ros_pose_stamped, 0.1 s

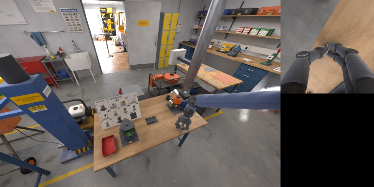R 650 -397 28, 0 1 -100, 62 79 0, 0, tips 0 -10 176, 15 9 178, -15 11 178. Base. Camera 143 -7 884, 77 1 -63, 2 -100 -1
pose: {position: {x: 0.6495, y: -0.3972, z: 0.0283}, orientation: {x: -0.326, y: -0.945, z: -0.002, w: 0.003}}
gripper: {position: 0.0000}
thumb: {thumb_x: 0.0000, thumb_y: -0.0102, thumb_z: 0.1761}
index: {index_x: 0.0152, index_y: 0.0095, index_z: 0.1779}
middle: {middle_x: -0.0152, middle_y: 0.0106, middle_z: 0.1779}
base: {forward: 0.0000, left: 0.0000, turn_left: 0.000}

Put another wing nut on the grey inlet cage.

pose: {position: {x: 0.6495, y: -0.3972, z: 0.0336}, orientation: {x: -0.326, y: -0.945, z: -0.002, w: 0.003}}
thumb: {thumb_x: 0.0000, thumb_y: -0.0023, thumb_z: 0.1724}
index: {index_x: 0.0152, index_y: 0.0027, index_z: 0.1750}
middle: {middle_x: -0.0152, middle_y: 0.0037, middle_z: 0.1750}
base: {forward: -0.0001, left: 0.0000, turn_left: -0.001}
